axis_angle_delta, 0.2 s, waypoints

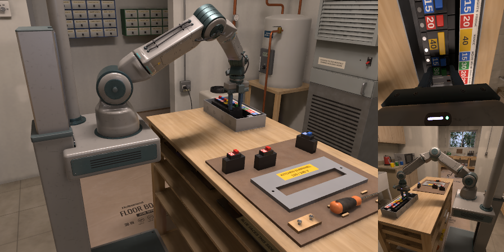R 644 148 78, 0 1 -100, 100 -1 0, 41. Base. Camera -121 -970 521, 39 84 -38, 91 -42 0

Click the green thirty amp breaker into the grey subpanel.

position: 0.0 0.0 0.0; gripper: 5.6
base: 0.0 0.0 0.0
